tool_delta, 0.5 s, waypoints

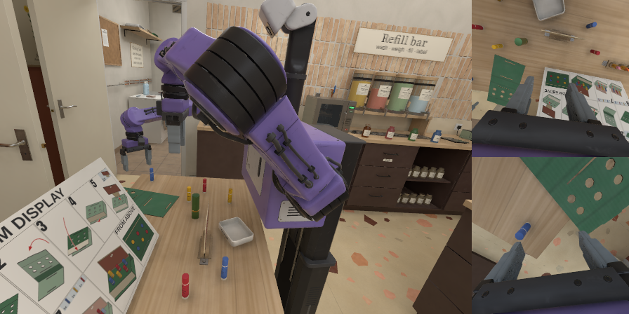R -403 416 895, 2 100 -1, -65 1 -76, 94. L -141 191 558, 2 100 -1, 5 -1 -100, 56. Base. Camera 512, 3 36 93, 100 -9 0

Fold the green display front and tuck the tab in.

R483551511498502584500 L473421609501501510496 B500500500
